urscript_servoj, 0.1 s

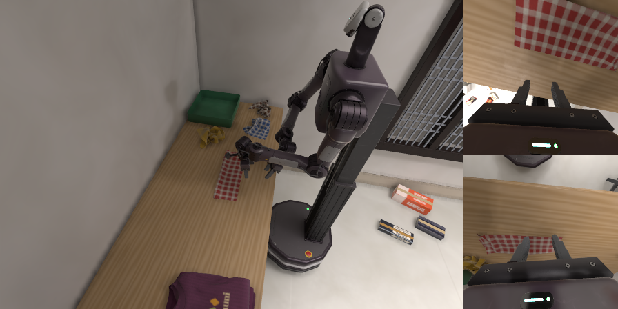R joints 25 11 -82 95 -32 -80 105, 310 99 152, 37 7 -93, -17 98 0, 46. L joints 1 -6 -6 91 -21 -100 -142, 420 122 152, -13 -2 -99, 17 -99 0, 45. Torso joints 940. Base. Camera 339 985 1145, 13 -70 -70, -98 -21 2
servoj([0.4398, 0.1897, -1.4333, 1.6639, -0.5563, -1.3924, 1.8275]) # right
rq_move(149) # right
servoj([0.0150, -0.1036, -0.1074, 1.5857, -0.3704, -1.7531, -2.4864]) # left
rq_move(152) # left
set_torso([0.940])
set_base([0.000, 0.000, 0.0000])

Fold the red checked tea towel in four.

servoj([0.4398, 0.1901, -1.4293, 1.6616, -0.5589, -1.3887, 1.8247]) # right
servoj([0.0198, -0.1036, -0.1070, 1.5791, -0.3690, -1.7516, -2.4858]) # left
set_base([0.004, 0.000, -0.0047])
